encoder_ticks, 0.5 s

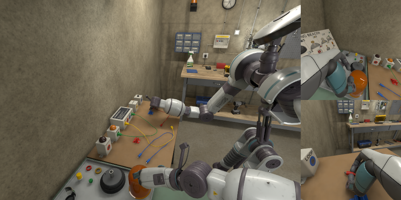R joints 30 13 -4 90 -36 -106 127, 671 -462 -2, 42 -32 -85, -60 -80 0, 0, tips 26 42 132, 27 69 134, 9 54 87. L joints 62 90 -68 119 61 -24 79, 601 398 220, 22 -60 -77, -94 -34 0, 11, tips 24 -36 133, 26 -81 135, 8 -54 93. Torso joints 548. Base. Camera 543 801 803, 10 -87 -49, -99 -11 -1
2386,2191,1999,3073,1640,844,3491,0,26,42,132,27,69,134,9,54,87,2756,3073,1271,3406,2747,1770,2943,11,24,-36,133,26,-81,135,8,-54,93,548,0,0,2048

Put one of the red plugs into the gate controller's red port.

2400,2184,1991,3138,1651,803,3445,0,25,47,131,28,66,133,9,54,79,2756,3074,1272,3406,2748,1771,2942,11,24,-36,133,25,-82,135,8,-55,92,547,0,0,2048
